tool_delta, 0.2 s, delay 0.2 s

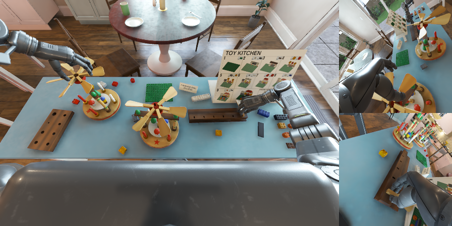R 453 659 351, 0 100 0, -100 0 -3, 10, tips 15 32 125, 24 57 126, 6 58 126, -10 40 66, -21 39 60. L -379 373 376, 0 100 1, -90 0 -43, 74, tips 15 -2 125, 24 -92 126, 6 -92 126, -10 -40 66, -21 -39 60. Base. Head 0 62. Camera 706, 0 88 47, 100 0 0

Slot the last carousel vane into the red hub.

R500500493500500500490t502524492i498492497m500488495r500500496l501501496 L500500500500500500501t500501500i500500500m500500500r500500500l500500500 B500500500
